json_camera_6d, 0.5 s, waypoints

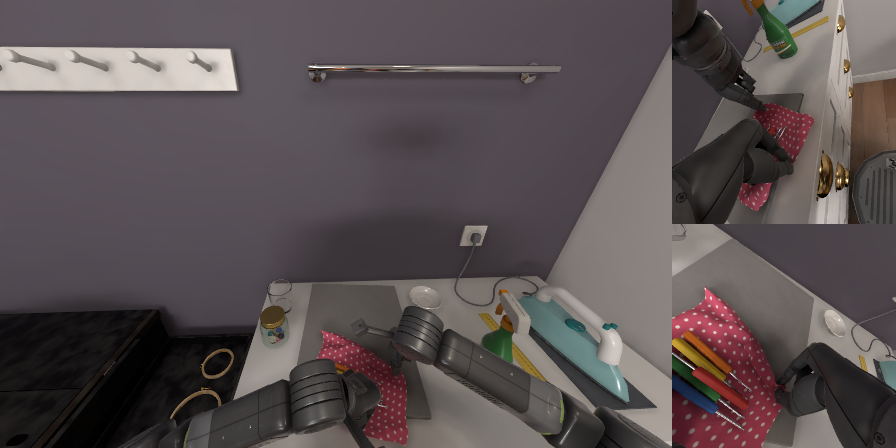R 141 345 539, -4 96 28, 22 -27 94, 0, tips 14 37 124, 16 54 125, 6 44 67, -10 42 59, -22 41 54. L 45 397 441, -7 92 38, -72 22 -66, 0, tips 13 -40 126, 18 -50 125, 6 -45 63, -10 -43 56, -22 -42 51. Base. Camera 821, 0 -90 -44
{"right": {"position": [0.141, 0.345, 0.539], "rotation": [-0.975, -0.097, 0.200, 0.219, -0.269, 0.938], "gripper": 0.000, "thumb": [0.014, 0.037, 0.124], "index": [0.016, 0.054, 0.125], "middle": [0.006, 0.044, 0.067], "ring": [-0.010, 0.042, 0.059], "little": [-0.022, 0.041, 0.054]}, "left": {"position": [0.045, 0.397, 0.441], "rotation": [0.690, 0.318, -0.650, -0.720, 0.215, -0.659], "gripper": 0.000, "thumb": [0.013, -0.040, 0.126], "index": [0.018, -0.050, 0.125], "middle": [0.006, -0.045, 0.063], "ring": [-0.010, -0.043, 0.056], "little": [-0.022, -0.042, 0.051]}, "base": [0.000, 0.000, 0.000]}

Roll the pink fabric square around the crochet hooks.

{"right": {"position": [0.142, 0.345, 0.539], "rotation": [-0.975, -0.097, 0.200, 0.220, -0.269, 0.938], "gripper": 0.017, "thumb": [0.015, 0.025, 0.124], "index": [0.015, 0.070, 0.125], "middle": [0.006, 0.043, 0.074], "ring": [-0.010, 0.041, 0.065], "little": [-0.021, 0.040, 0.058]}, "left": {"position": [0.045, 0.397, 0.441], "rotation": [0.690, 0.318, -0.650, -0.720, 0.215, -0.660], "gripper": 0.000, "thumb": [0.017, -0.060, 0.119], "index": [0.020, -0.033, 0.118], "middle": [0.006, -0.045, 0.063], "ring": [-0.010, -0.043, 0.056], "little": [-0.021, -0.041, 0.052]}, "base": [0.000, 0.000, 0.000]}
